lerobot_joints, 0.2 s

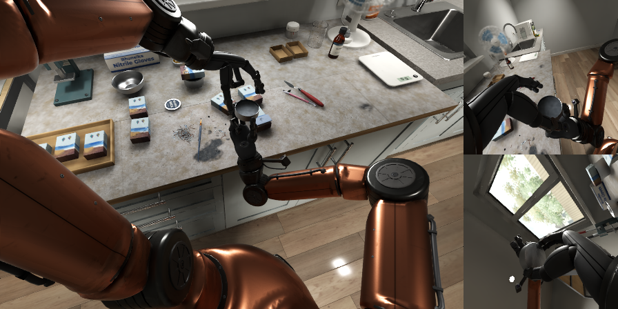R joints 2 84 39 111 -69 -95 136, 380 169 219, 0 0 100, 57 82 0, 46, tips 12 9 105, 20 68 105, 5 68 105, -9 36 47. L joints 28 -7 16 114 33 54 -41, 382 174 258, -18 -51 -84, -94 34 0, 74, tips 13 4 104, 20 -83 105, 5 -83 105, -9 -34 55. Torso joints 90. Camera 45 33 568, 51 26 -82, 46 -89 0
{"right_j1.pos": 2.1, "right_j2.pos": 84.4, "right_j3.pos": 39.2, "right_j4.pos": 111.2, "right_j5.pos": -68.6, "right_j6.pos": -94.9, "right_j7.pos": 136.4, "right_grip.pos": 57, "right_thumb_x.pos": 12.1, "right_thumb_y.pos": 9.2, "right_thumb_z.pos": 104.6, "right_index_x.pos": 19.7, "right_index_y.pos": 68.3, "right_index_z.pos": 105.4, "right_middle_x.pos": 5.5, "right_middle_y.pos": 67.7, "right_middle_z.pos": 105.4, "right_ring_x.pos": -8.7, "right_ring_y.pos": 36.4, "right_ring_z.pos": 46.9, "left_j1.pos": 27.6, "left_j2.pos": -6.6, "left_j3.pos": 15.6, "left_j4.pos": 114.3, "left_j5.pos": 33.3, "left_j6.pos": 54.5, "left_j7.pos": -40.6, "left_grip.pos": 92, "left_thumb_x.pos": 12.6, "left_thumb_y.pos": 4.2, "left_thumb_z.pos": 104.3, "left_index_x.pos": 20.0, "left_index_y.pos": -82.7, "left_index_z.pos": 105.4, "left_middle_x.pos": 5.2, "left_middle_y.pos": -83.0, "left_middle_z.pos": 104.8, "left_ring_x.pos": -8.5, "left_ring_y.pos": -34.0, "left_ring_z.pos": 55.5, "t1.pos": 90.0}

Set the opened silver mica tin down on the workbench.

{"right_j1.pos": 2.1, "right_j2.pos": 84.4, "right_j3.pos": 39.2, "right_j4.pos": 111.1, "right_j5.pos": -68.6, "right_j6.pos": -94.9, "right_j7.pos": 136.5, "right_grip.pos": 39, "right_thumb_x.pos": 13.5, "right_thumb_y.pos": 26.8, "right_thumb_z.pos": 102.5, "right_index_x.pos": 18.1, "right_index_y.pos": 59.1, "right_index_z.pos": 104.4, "right_middle_x.pos": 5.6, "right_middle_y.pos": 60.3, "right_middle_z.pos": 104.3, "right_ring_x.pos": -8.6, "right_ring_y.pos": 36.3, "right_ring_z.pos": 47.0, "left_j1.pos": 27.5, "left_j2.pos": -6.0, "left_j3.pos": 15.3, "left_j4.pos": 115.7, "left_j5.pos": 34.0, "left_j6.pos": 53.0, "left_j7.pos": -42.0, "left_grip.pos": 85, "left_thumb_x.pos": 12.6, "left_thumb_y.pos": -1.9, "left_thumb_z.pos": 104.8, "left_index_x.pos": 20.0, "left_index_y.pos": -80.7, "left_index_z.pos": 105.4, "left_middle_x.pos": 5.2, "left_middle_y.pos": -80.0, "left_middle_z.pos": 104.9, "left_ring_x.pos": -8.5, "left_ring_y.pos": -34.0, "left_ring_z.pos": 54.7, "t1.pos": 90.0}
